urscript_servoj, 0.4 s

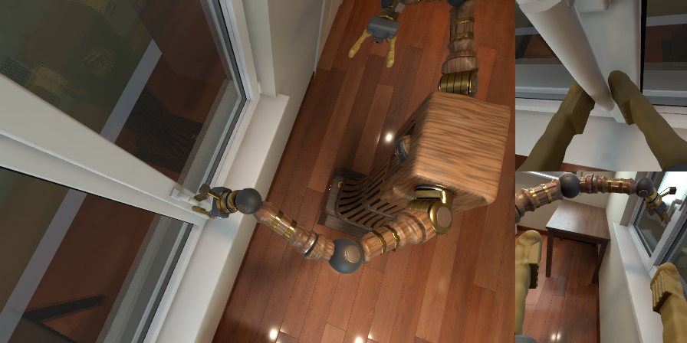R joints 145 69 63 117 7 -44 115, 358 -133 1438, 5 100 -7, 100 -5 -2, 100. L joints 119 45 72 61 74 52 38, 719 455 1332, 82 23 -53, 27 -96 0, 16. Torso joints 496. Camera 401 493 2179, 20 -23 -95, -93 -36 -11
servoj([2.5299, 1.2046, 1.1009, 2.0379, 0.1145, -0.7658, 2.0138]) # right
rq_move(0) # right
servoj([2.0813, 0.7909, 1.2544, 1.0590, 1.2859, 0.9118, 0.6624]) # left
rq_move(215) # left
set_torso([0.496])

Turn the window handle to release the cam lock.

servoj([2.5238, 1.2075, 1.0991, 2.0283, 0.1153, -0.7766, 2.0082]) # right
servoj([2.0415, 0.7642, 1.3497, 0.9775, 1.4753, 0.9237, 0.6903]) # left
rq_move(255) # left
